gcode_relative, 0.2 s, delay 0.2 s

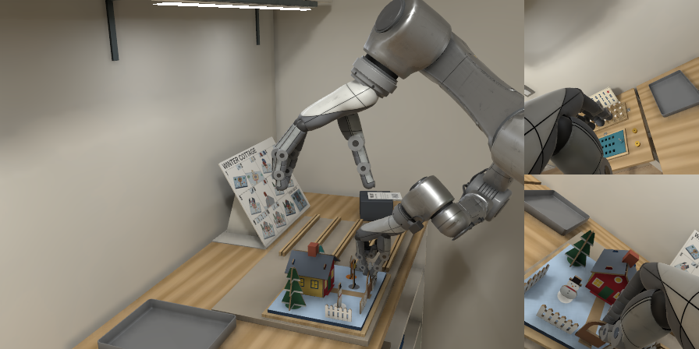R 496 -168 900, 9 -3 -100, 94 -33 9, 0, tips 17 41 134, 18 56 136, 7 47 72, -11 45 64. L 589 252 1248, 0 0 -100, -100 0 0, 104, tips 9 10 133, 25 -112 135, 6 -113 135, -11 -113 131. Base. Camera 575 996 1465, 14 -95 -27, -99 -13 -3

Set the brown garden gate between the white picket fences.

T1 G91 G1 X0.0 Y0.0 Z-2.8
T1 M100 (thumb) 1.1 -1.8 0.7
T1 M100 (index) 0.3 1.3 0.0
T1 M100 (middle) 0.0 1.0 -0.5
